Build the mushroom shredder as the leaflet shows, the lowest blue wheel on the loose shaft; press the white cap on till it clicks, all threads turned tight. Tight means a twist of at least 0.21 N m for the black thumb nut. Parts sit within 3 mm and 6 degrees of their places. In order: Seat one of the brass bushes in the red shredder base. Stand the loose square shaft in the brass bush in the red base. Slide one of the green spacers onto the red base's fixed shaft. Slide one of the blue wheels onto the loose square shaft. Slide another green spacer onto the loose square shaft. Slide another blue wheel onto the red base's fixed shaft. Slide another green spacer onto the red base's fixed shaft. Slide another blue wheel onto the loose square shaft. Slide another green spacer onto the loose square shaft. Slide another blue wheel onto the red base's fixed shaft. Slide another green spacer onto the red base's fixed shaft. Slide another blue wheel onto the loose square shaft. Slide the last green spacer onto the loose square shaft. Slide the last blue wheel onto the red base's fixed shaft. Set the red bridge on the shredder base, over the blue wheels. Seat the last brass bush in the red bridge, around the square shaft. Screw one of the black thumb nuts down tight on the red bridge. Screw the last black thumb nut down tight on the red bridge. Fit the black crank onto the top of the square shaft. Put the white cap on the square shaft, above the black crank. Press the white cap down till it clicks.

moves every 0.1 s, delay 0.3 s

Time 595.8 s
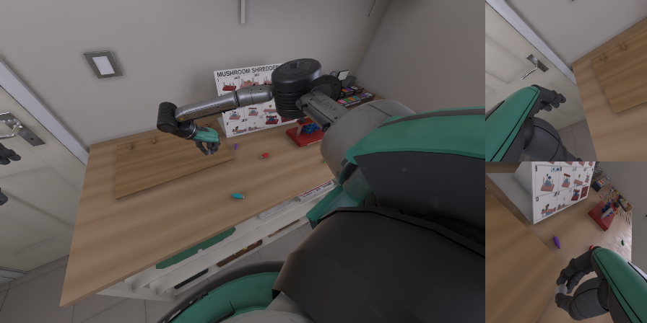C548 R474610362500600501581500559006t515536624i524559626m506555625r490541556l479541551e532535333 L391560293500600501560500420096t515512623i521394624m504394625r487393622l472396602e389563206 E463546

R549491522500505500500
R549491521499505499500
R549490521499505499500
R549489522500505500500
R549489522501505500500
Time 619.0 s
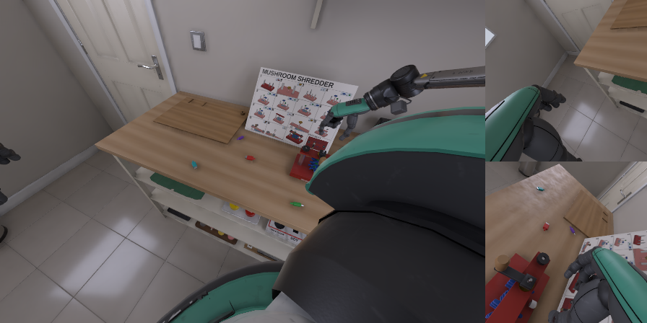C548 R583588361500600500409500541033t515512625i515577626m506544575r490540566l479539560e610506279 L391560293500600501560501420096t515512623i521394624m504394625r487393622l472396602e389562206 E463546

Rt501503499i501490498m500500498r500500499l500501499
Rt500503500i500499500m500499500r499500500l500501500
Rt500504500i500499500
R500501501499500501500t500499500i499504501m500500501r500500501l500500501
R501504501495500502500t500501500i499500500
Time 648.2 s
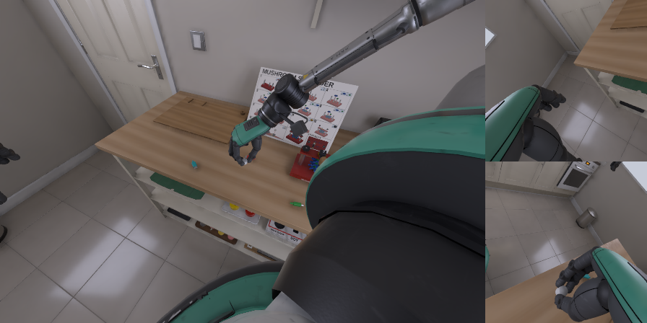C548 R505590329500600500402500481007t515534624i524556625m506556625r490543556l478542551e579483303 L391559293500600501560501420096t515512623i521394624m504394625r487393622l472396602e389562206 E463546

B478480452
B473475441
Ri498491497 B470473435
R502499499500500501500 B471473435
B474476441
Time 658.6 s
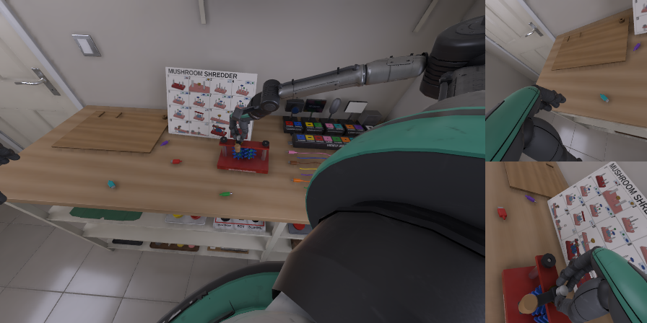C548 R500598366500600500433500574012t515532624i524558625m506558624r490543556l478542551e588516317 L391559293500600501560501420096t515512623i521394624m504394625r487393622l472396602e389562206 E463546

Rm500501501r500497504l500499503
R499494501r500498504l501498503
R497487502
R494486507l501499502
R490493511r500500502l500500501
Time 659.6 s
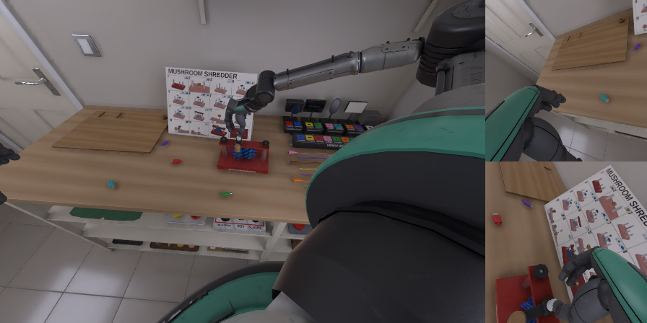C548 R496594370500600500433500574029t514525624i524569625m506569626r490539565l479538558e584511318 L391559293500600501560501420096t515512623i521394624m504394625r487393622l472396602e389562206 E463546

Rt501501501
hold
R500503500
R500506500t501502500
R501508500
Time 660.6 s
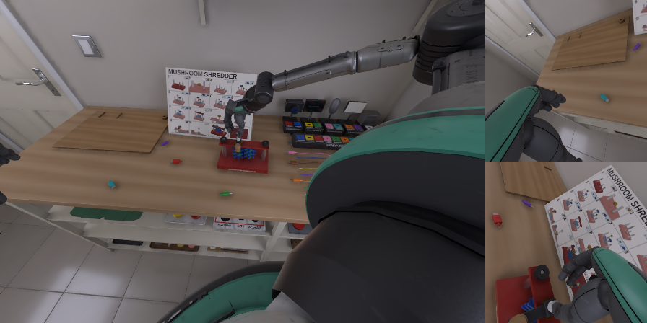C548 R496595370500600500433500574032t514522625i524569625m506569626r490540566l478539559e582511320 L391559293500600501560501420096t515512623i521394624m504394625r487393622l472396602e389562207 E463546

R502515503t503508500
Rt504509500
hold
Rt504510499
R502513503t505510499
R502504501501500501500t505511499
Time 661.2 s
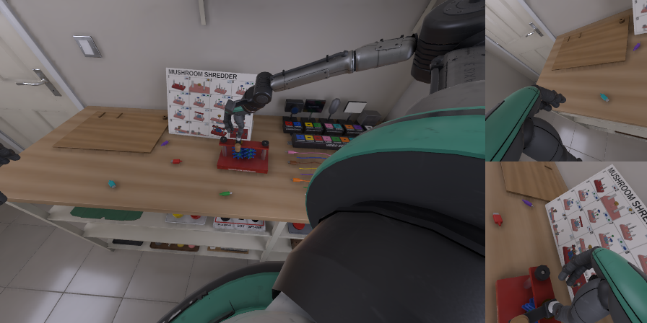C548 R495595371501600499433501574032t513522624i524569625m506569626r490540566l478539559e581511321 L391559293500600501560501420096t515512623i521394624m504394625r487393622l472396602e389562208 E463546

R501494499t505511499
R500486494
R500484489t502503500
R500490491501500501500t498495501
R500496496t497493501
hold
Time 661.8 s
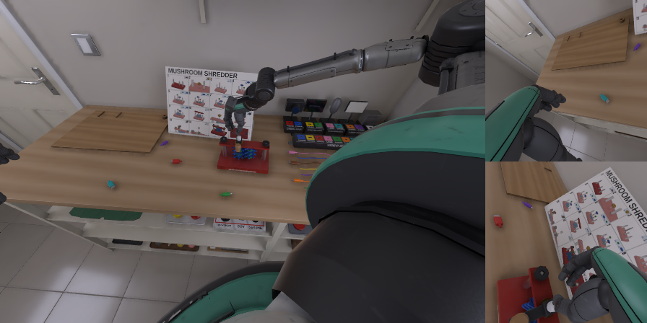C548 R496591367500600500433500574022t518532624i524569625m506569626r490540566l478539559e585511317 L391559293500600500560500420096t515512623i521394624m504394625r487393622l472396602e389562206 E463546

hold
hold
R501500498
R506502489
R511504481499500500500
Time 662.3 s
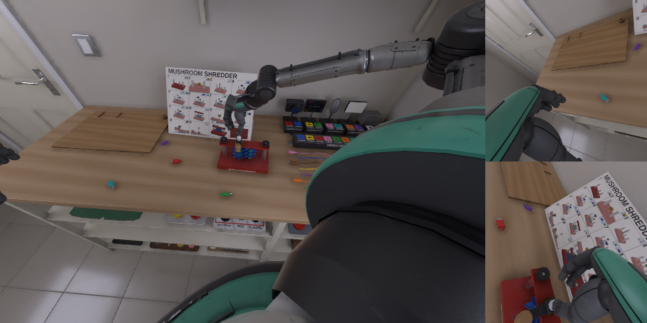C548 R496589366500600501433499574028t515526625i524569625m506569626r490540566l478539559e587512316 L391559293500600501560501420096t515512623i521394624m504394625r487393622l472396602e389562206 E463546

R513507478e522528488
R511510479e517525489
R506514486e506509495
R502516494
R498512499
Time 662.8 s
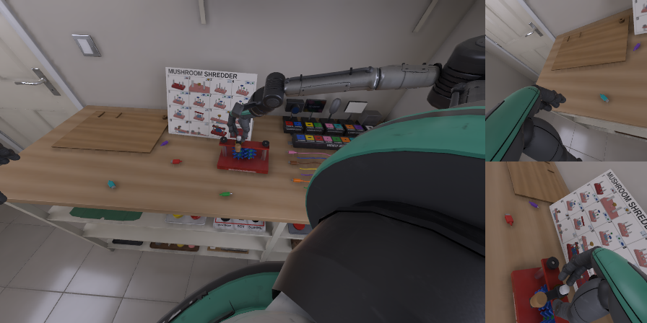C548 R500592359499600500433499574028t515525625i524569625m506569626r490540566l478539559e594521313 L391559293500600501560501420096t515512623i521394624m504394625r487393622l472396602e389562206 E463546

R495506500
R495502501
R495500501
hold
hold
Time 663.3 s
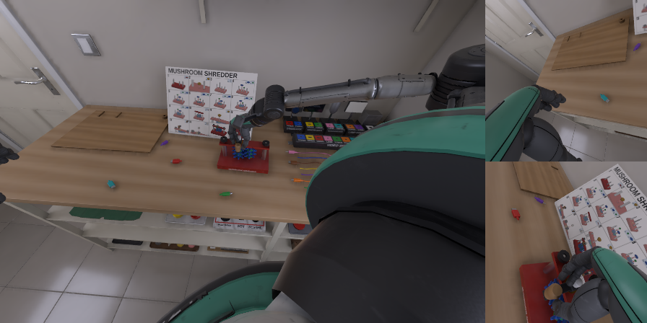C548 R500597356500600500433500574028t515525625i524569625m506569626r490540566l478539559e595523312 L391559293500600501560501420096t515512623i521394624m504394625r487393622l472396602e389562206 E463546

hold
R502495500e505506497
R504489499500500499500e507510495
R503481498
R501475497
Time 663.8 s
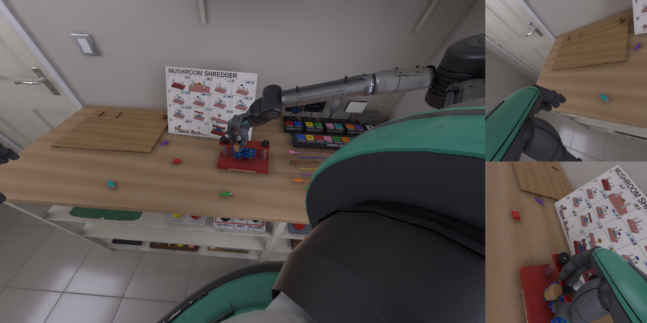C548 R499597356500600500433500574028t515525625i524569625m506569626r490540566l478539559e593520314 L391559293500600501560501420096t515512623i521394624m504394625r487393622l472396602e389562206 E463546

R499470491e508501493
R499469483500499500500e505486492
R499468474
R501470466
R501472464499500500500
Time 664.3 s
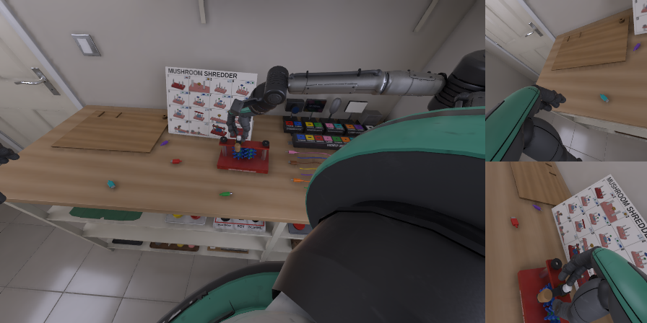C548 R500585354500600500433500574028t515525625i524569625m506569626r490540566l478539559e597525310 L391559293500600501560501420096t515512623i521394624m504394625r487393622l472396602e389562206 E463546

R501474467
R501480474
R500486483
R499492492
hold
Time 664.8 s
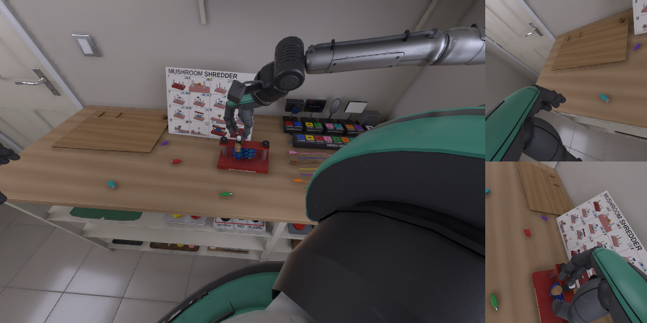C548 R501570337500600500433500574028t515525625i524569625m506569626r490540566l478539559e600509302 L391559293500600501560501420096t515512623i521394624m504394625r487393622l472396602e389562207 E463546

hold
hold
hold
hold
hold
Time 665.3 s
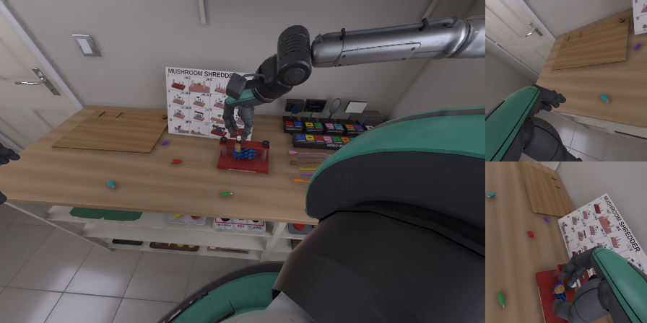C548 R500567334500600500433500574028t515525625i524569625m506569626r490540566l478539559e600507300 L391559293500600501560501420096t515512623i521394624m504394625r487393622l472396602e389562206 E463546

hold
hold
hold
R500500500
hold
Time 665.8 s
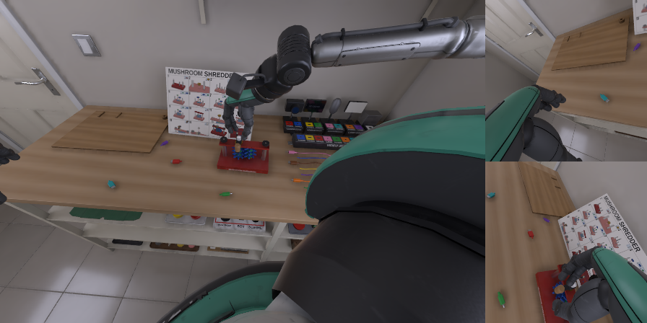C548 R500567334500600500433500574028t515525625i524569625m506569626r490540566l478539559e600507300 L391559293500600501560501420096t515512623i521394624m504394625r487393622l472396602e389562206 E463546

hold
hold
hold
hold
hold
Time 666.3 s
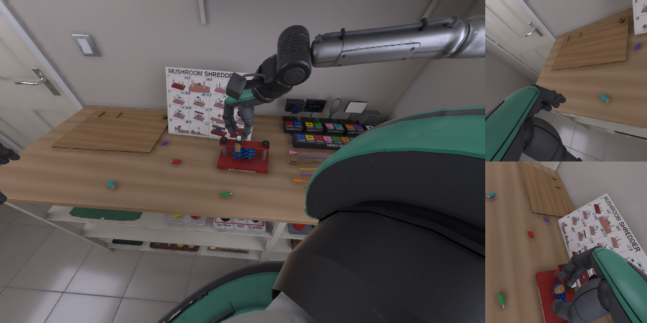C548 R500567334500600500433500574028t515525625i524569625m506569626r490540566l478539559e600507300 L391559293500600501560501420096t515512623i521394624m504394625r487393622l472396602e389562206 E463546

done
